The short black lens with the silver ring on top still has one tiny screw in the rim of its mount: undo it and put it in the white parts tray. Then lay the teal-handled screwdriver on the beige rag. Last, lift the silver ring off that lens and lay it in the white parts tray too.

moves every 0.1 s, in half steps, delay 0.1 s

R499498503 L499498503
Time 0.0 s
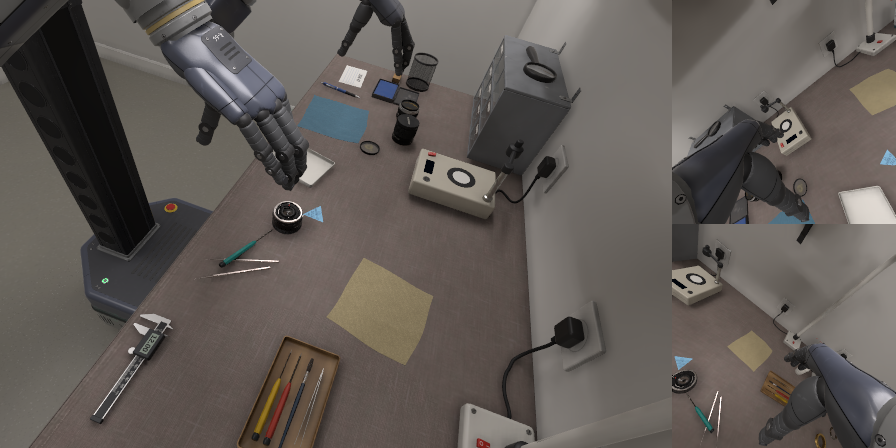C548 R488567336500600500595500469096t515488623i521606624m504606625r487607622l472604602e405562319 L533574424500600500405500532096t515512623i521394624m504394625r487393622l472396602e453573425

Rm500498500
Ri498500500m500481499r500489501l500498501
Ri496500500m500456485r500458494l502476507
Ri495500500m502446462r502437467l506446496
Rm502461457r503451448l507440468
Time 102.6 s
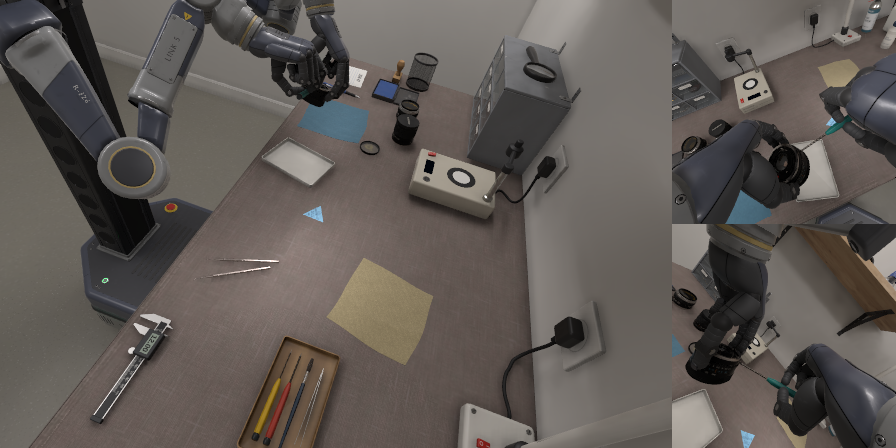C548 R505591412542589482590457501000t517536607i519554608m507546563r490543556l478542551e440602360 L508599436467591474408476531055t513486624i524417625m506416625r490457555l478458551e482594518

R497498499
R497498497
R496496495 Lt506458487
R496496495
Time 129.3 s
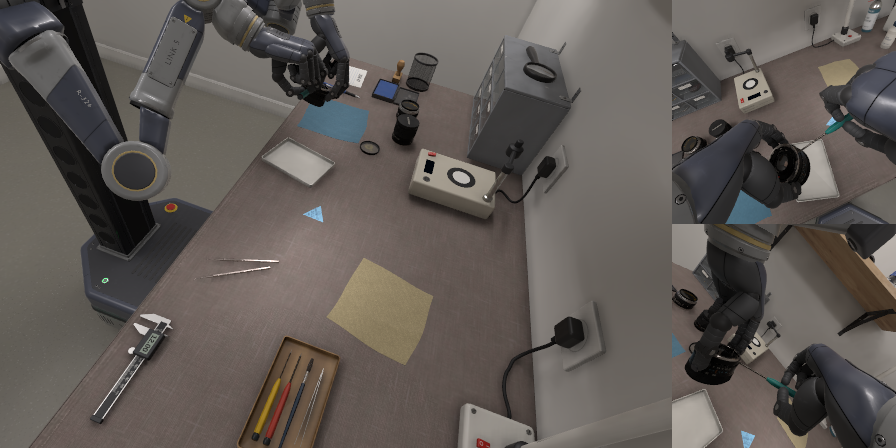C548 R505591412542589483591458502000t518536607i519554608m507546563r490543556l478542551e438606363 L508599437467591474408476531055t515486624i523417625m506416625r490457555l478458551e482594518

hold
R497498497
R495496493
hold
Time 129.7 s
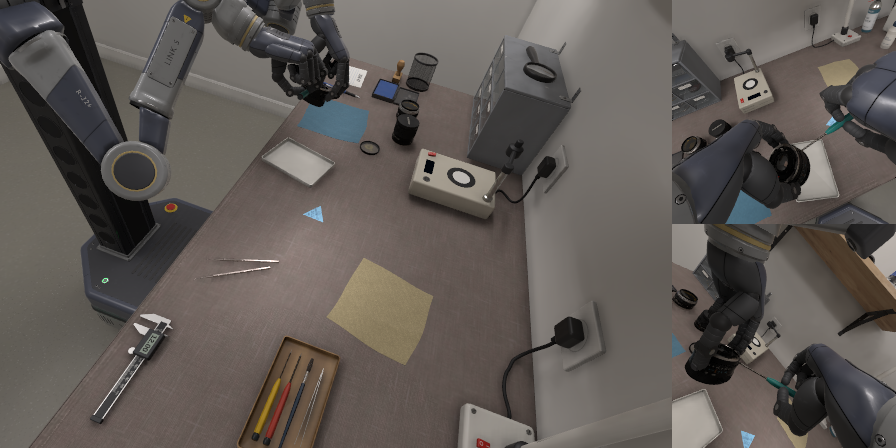C548 R505591411542589483591458502000t518536607i519554608m507546563r490543556l478542551e438606363 L508599436467591474408476531055t514486624i523417625m506416625r490457555l478458551e482594518

R498498494
R499498498
hold
hold
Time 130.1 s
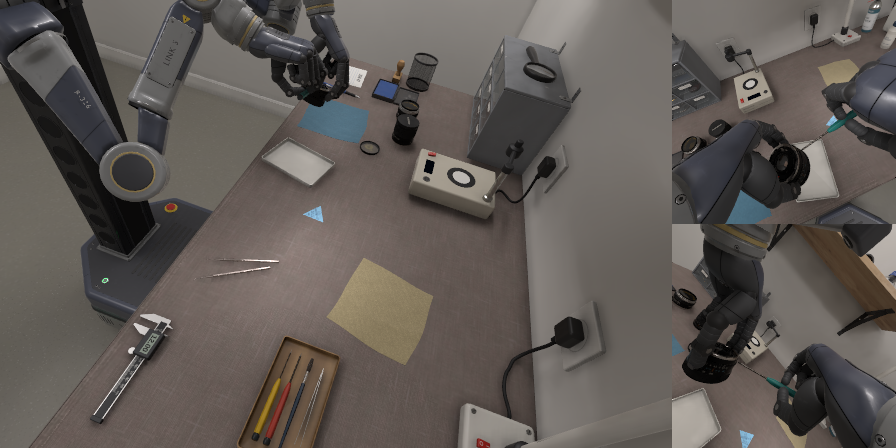C548 R505591411542589483591458502000t518536607i519554608m507546563r490543556l478542551e438606363 L508599436467591474408476531055t514486624i523417625m506416625r490457555l478458551e482594518

R496500501
hold
hold
R498498501
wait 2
Lt505458488m500521495
hold
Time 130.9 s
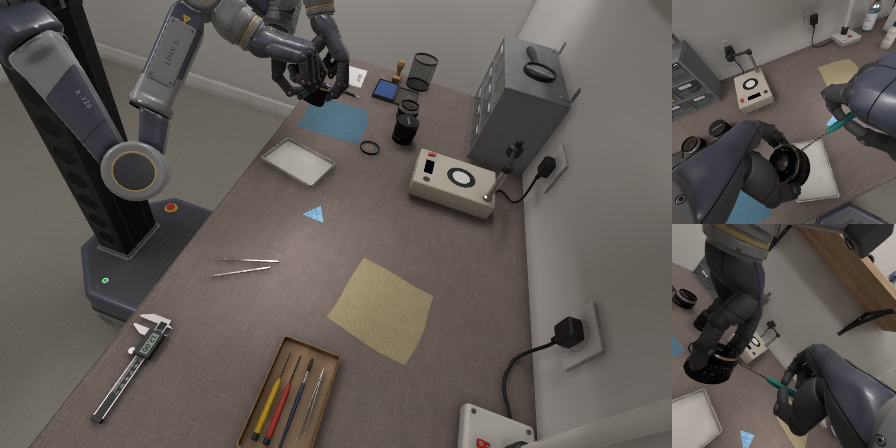C548 R505591411542589483591458502000t518536607i519554608m507546563r490543556l478542551e438606363 L508599436467591474408476531055t515486624i523417625m506416625r490457555l478458551e482594518

Rt500507497i502492494
hold
hold
R497500499
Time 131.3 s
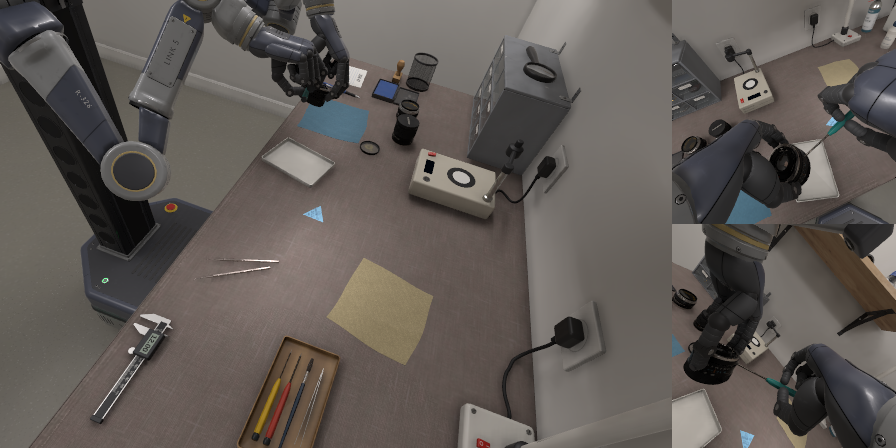C548 R505591411542589483591458502000t517536607i521554608m507546563r490543556l478542551e438606363 L508599436467591474408476531055t515487625i523417625m506416625r490457555l478458551e482594518

hold
hold
R496500501
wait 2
R498498501
R499500503
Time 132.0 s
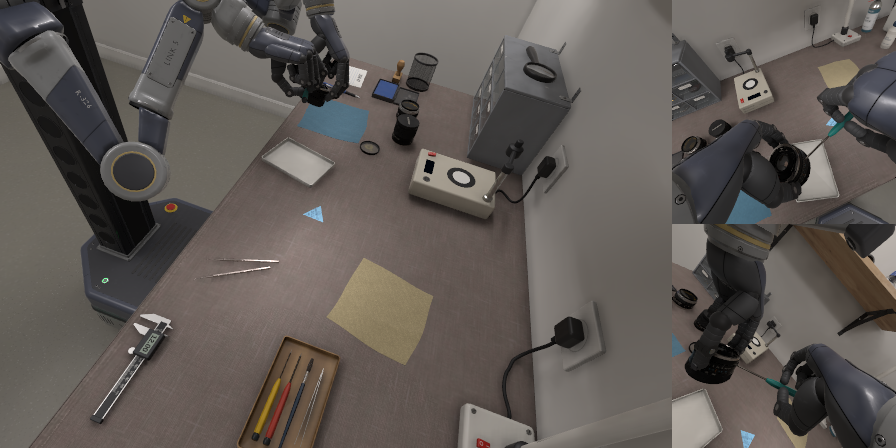C548 R505591411542589483591458502000t517536607i521554607m507546563r490543556l478542551e438606363 L508599436467591474408476531055t515487625i523417625m506416625r490457555l478458551e482594518

hold
hold
R498498501t501508496
hold
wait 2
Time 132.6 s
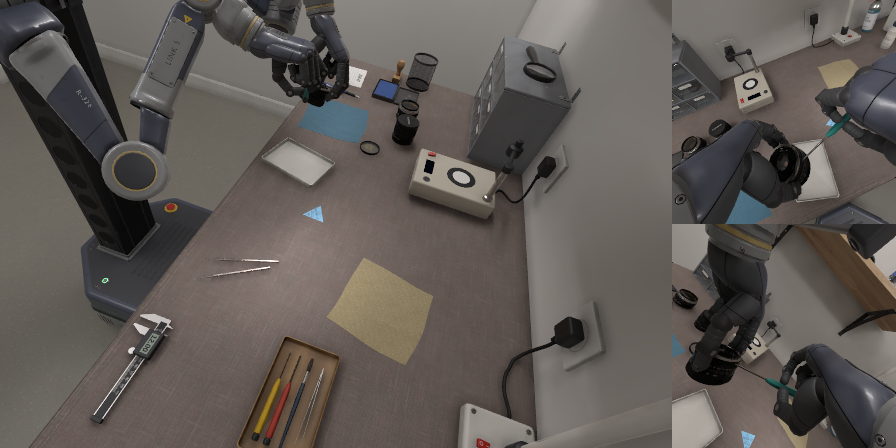C548 R505591412542589483591458502000t517536607i521554607m507546563r490543556l478542551e438606363 L508599436467591474408476531055t515487625i523417625m506416625r490457555l478458551e482594518

hold
R497498497
R497496493
R503498490
R509502490
R507502495
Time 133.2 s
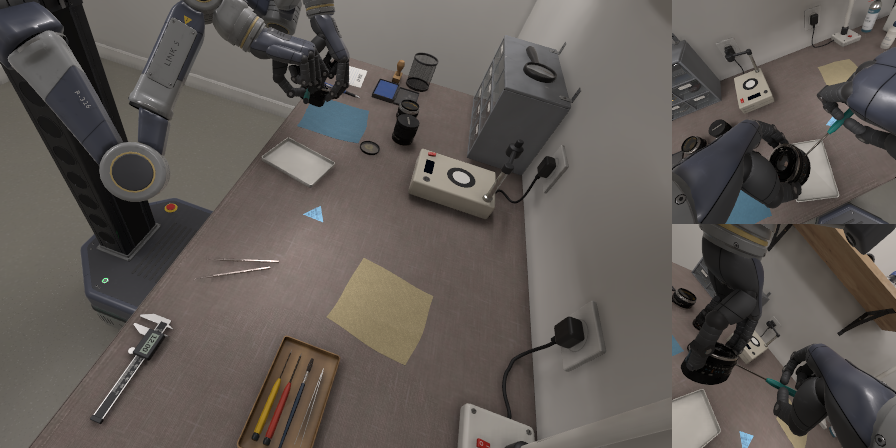C548 R506591410542589483591458502000t517536607i521554607m507546563r490543556l478542551e438607363 L508599436467591474408476531055t515487625i523417625m506416625r490457555l478458551e482594518

hold
R499498503
R499500503
hold
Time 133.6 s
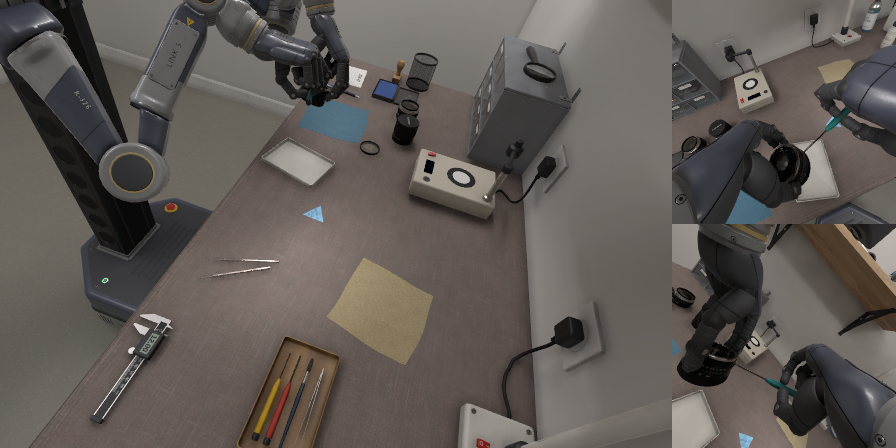C548 R507591411542589483591458502000t517536607i521554607m507546563r490543556l478542551e438607363 L508599436467591474408476531055t515487625i523417625m506416625r490457555l478458551e482594518

Rt502508496
hold
hold
hold
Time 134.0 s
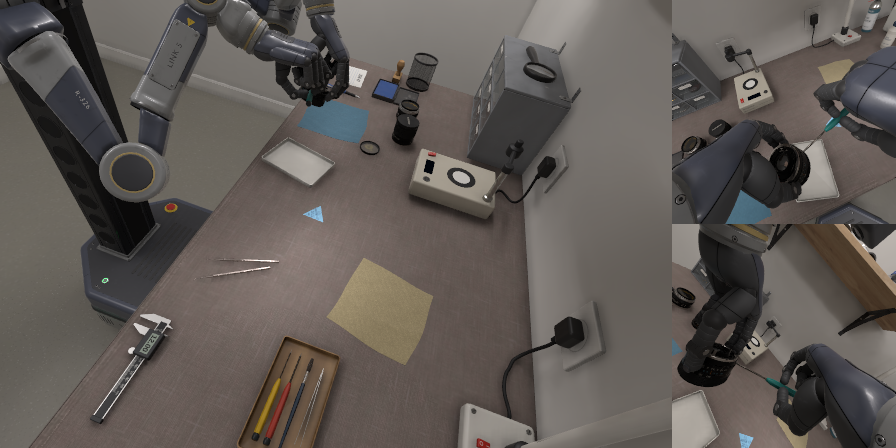C548 R507592411542589483591458502000t518536607i521554607m507546563r490543556l478542551e438607363 L508599436467591474408476531055t515487625i523417625m506416625r490457555l478458551e482594518

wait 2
R491496499494512496500
R487494501489522494500
R487494505487522494500
R487496505490518496500
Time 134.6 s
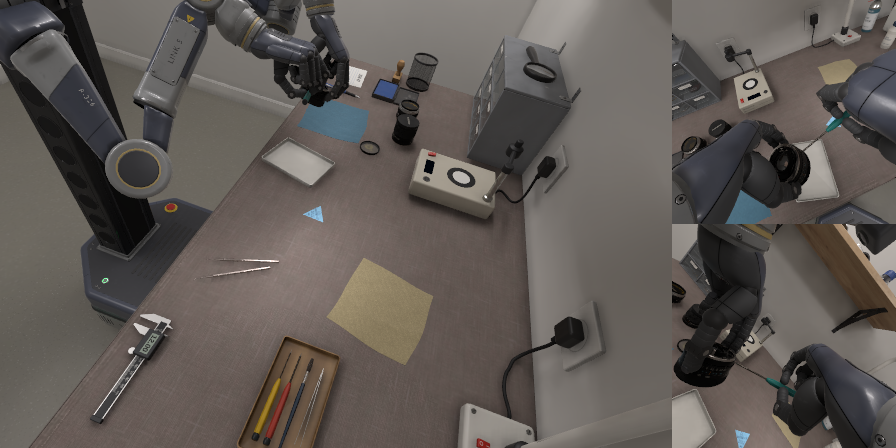C548 R505591410542587474589455495000t518536607i521554607m507546563r490543556l478542551e441605366 L508599436467591474408476531055t515487625i523417625m506416625r490457555l478458551e482594518

R491498504495510498500
hold
hold
hold
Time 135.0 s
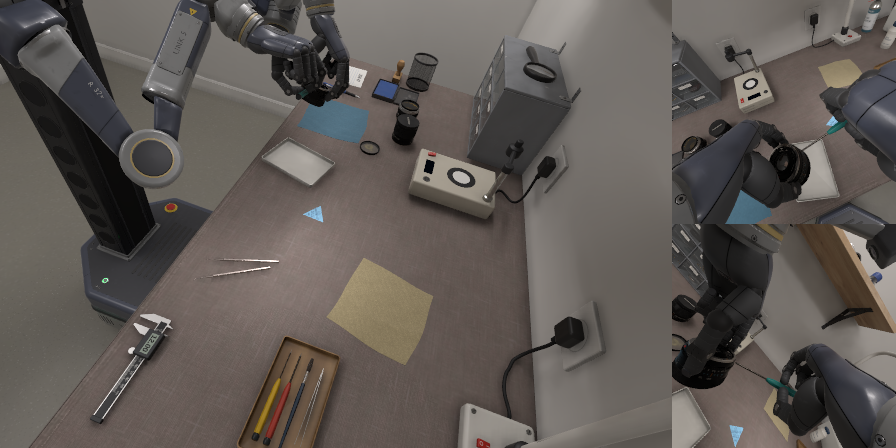C548 R504591411542585468588454491000t518536607i521554607m507546563r490543556l478542551e443604368 L508599436467591474408476531055t515487625i523417625m506416625r490457555l478458551e482594518

hold
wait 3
Rt503508496i500492495
Lt504458487i499521497m499521495
hold
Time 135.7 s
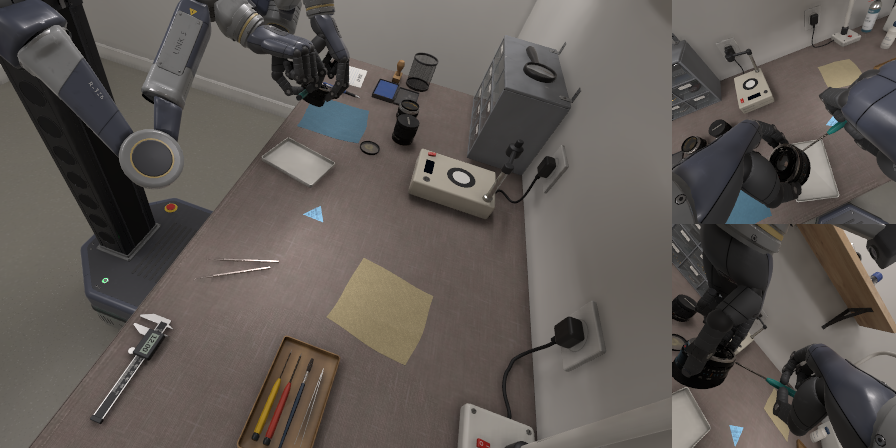C548 R504591411542585468588454491000t519536607i521554608m507546563r490543556l478542551e443604368 L508599436467591474408476531055t515487625i524417625m506416625r490457555l478458551e482594518

hold
R500500500
hold
R497500499
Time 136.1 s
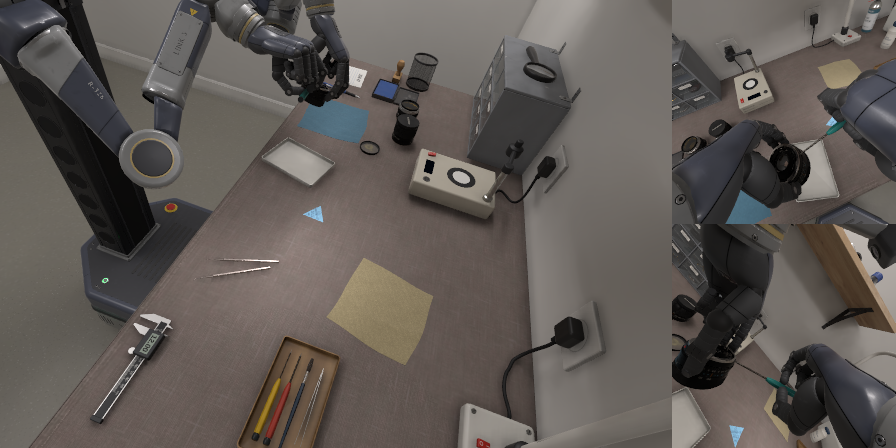C548 R505591411542585468588454491000t519536607i522554608m507546563r490543556l478542551e443604368 L508599436467591474408476531055t515486625i525417625m505416625r490457555l478458551e482594518

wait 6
R497498497
R498498494i499493496
R497496493
R494496491t502507496i499494496
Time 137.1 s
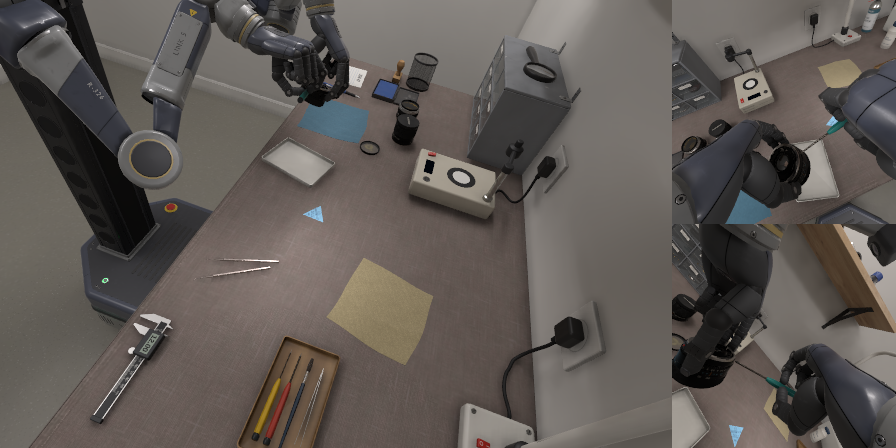C548 R505591410542585468588454491000t519536607i521554608m507546563r490543556l478542551e442604367 L508599436467591474408476531055t515486625i525417625m505416625r490457555l478458551e482594518

R495496493503494501500
R497498497505488502500
R498498501508486503500
R500498500508486503500
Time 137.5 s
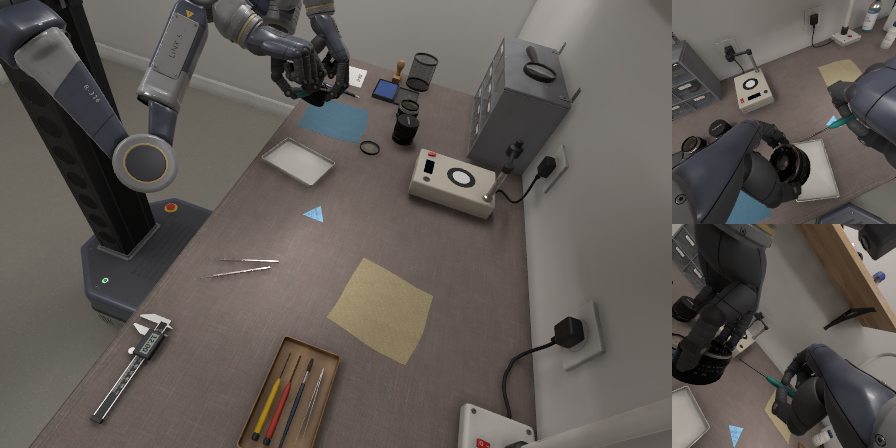C548 R504590409542587473589455495000t520535607i519554607m507546563r490543556l478542551e440606365 L508599436467591474408476531055t515486625i525417625m505416625r490457555l478458551e482594518

R498498501508486503500t500507497i501495497
R498498501508486503500
R498498501
R498498501502498499500
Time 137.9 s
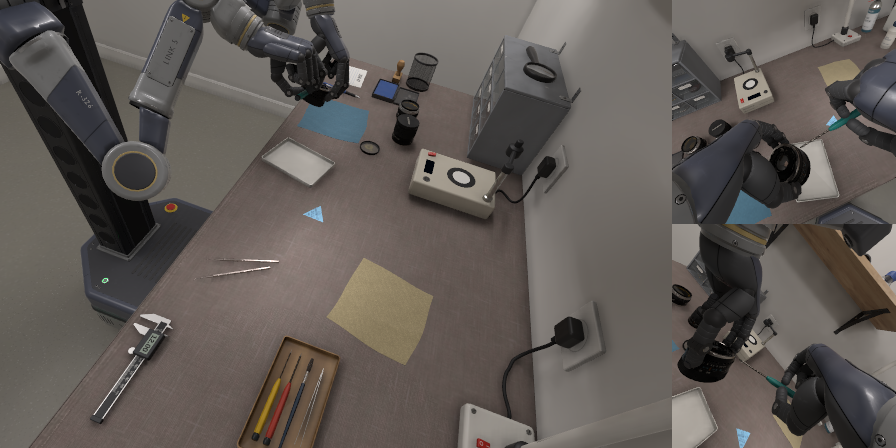C548 R505590410542589482590457502000t520536607i519554608m507546563r490543556l478542551e438607363 L508599436467591474408476531055t515486625i525417625m505416625r490457555l478458551e482594518

R499500503502500499500
R498500501
hold
hold
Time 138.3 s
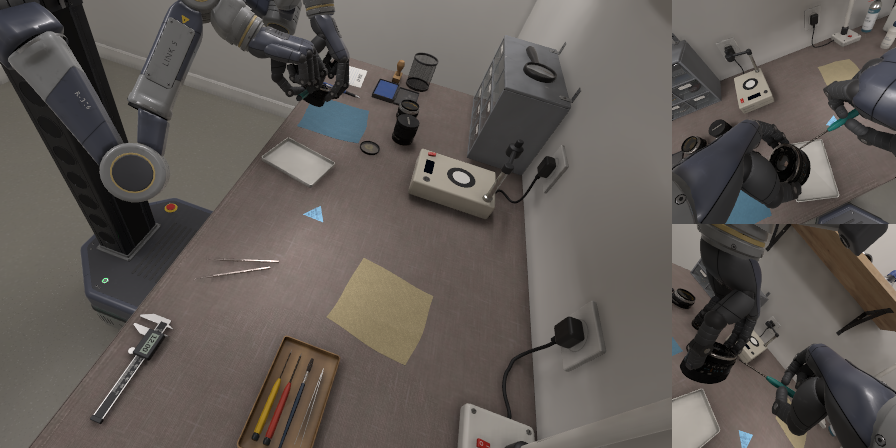C548 R505590410542589483590457501000t520536607i519554608m507546563r490543556l478542551e438607363 L508599436467591474408476531055t515486625i525417625m505416625r490457555l478458551e482594518

hold
Li497521496m501521495
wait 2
R496500500496498501500
R494500500494498502500
